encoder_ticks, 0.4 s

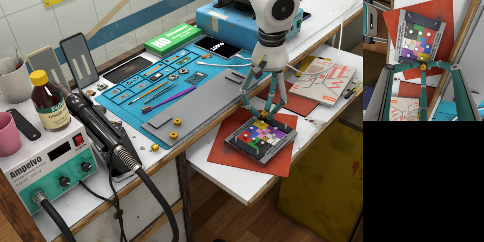R joints 129 40 -95 99 -79 92 -106, 611 -108 755, 0 0 -100, 96 -26 0, 23, tips 0 -18 200, 16 9 200, -16 9 199. Torso joints 77. Base. Camera 235 498 1339, 57 -49 -65, -70 -71 -8
3513,2505,964,3177,1145,3096,842,23,0,-18,200,16,9,200,-16,9,199,77,0,0,2048

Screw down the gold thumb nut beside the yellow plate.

3487,2506,990,3175,1130,3109,217,23,0,-18,200,17,9,200,-15,8,199,77,0,0,2048
